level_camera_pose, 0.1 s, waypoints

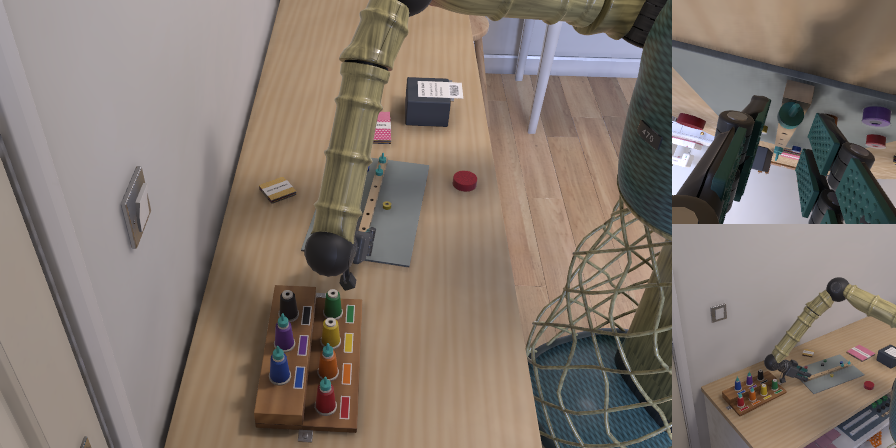R 49 1027 1109, 25 58 78, -95 0 31, 33. Base. Camera 1080, 0 67 75, 100 0 0
R512757527525558578405500531033 B500500500

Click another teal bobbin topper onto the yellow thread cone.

R512757527525558577405500531011
